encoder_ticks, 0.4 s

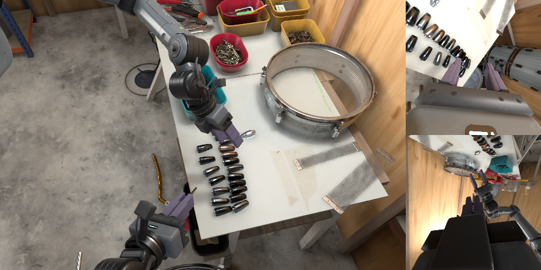R joints 27 33 -27 101 -61 0 -160, 510 -44 315, 23 89 -40, -94 10 -32, 7. L joints 38 45 -53 104 -52 -50 -8, 558 209 197, 57 -7 -82, 73 -42 54, 55. Torso joints 664. Base. Camera 613 -285 939, -14 54 -83, 97 25 0
2355,2426,1739,3202,1355,2052,225,7,2479,2565,1447,3232,1462,1477,1958,55,664,0,0,2048

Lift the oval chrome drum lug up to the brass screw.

2410,2519,1632,3229,1447,2111,86,0,2532,2571,1342,3089,1515,1431,1733,55,663,0,0,2048
